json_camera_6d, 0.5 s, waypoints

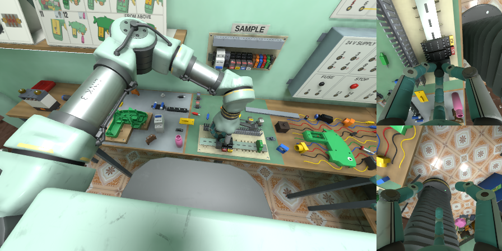R 517 189 338, 0 58 82, -12 81 -57, 73, tips 0 -45 147, 38 22 147, -38 22 147. L 136 47 555, 0 58 81, 18 80 -57, 13, tips 0 14 146, 12 -8 146, -13 -8 146. Base. Head 7 55. Camera 545, 0 -58 -82
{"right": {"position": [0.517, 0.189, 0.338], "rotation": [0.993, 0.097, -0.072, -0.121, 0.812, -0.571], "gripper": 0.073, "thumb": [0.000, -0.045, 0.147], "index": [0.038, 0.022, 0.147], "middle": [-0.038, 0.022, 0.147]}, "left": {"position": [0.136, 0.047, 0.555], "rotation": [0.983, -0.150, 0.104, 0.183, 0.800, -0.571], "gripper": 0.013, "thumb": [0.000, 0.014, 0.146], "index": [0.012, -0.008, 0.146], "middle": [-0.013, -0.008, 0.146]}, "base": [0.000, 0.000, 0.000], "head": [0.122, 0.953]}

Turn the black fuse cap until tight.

{"right": {"position": [0.517, 0.189, 0.339], "rotation": [0.993, 0.097, -0.072, -0.121, 0.812, -0.571], "gripper": 0.073, "thumb": [0.000, -0.045, 0.147], "index": [0.039, 0.022, 0.147], "middle": [-0.039, 0.022, 0.147]}, "left": {"position": [0.135, 0.047, 0.555], "rotation": [0.911, 0.336, -0.239, -0.412, 0.744, -0.525], "gripper": 0.000, "thumb": [0.000, -0.001, 0.138], "index": [-0.004, 0.005, 0.135], "middle": [0.004, 0.002, 0.135]}, "base": [0.000, 0.000, 0.000], "head": [0.122, 0.953]}
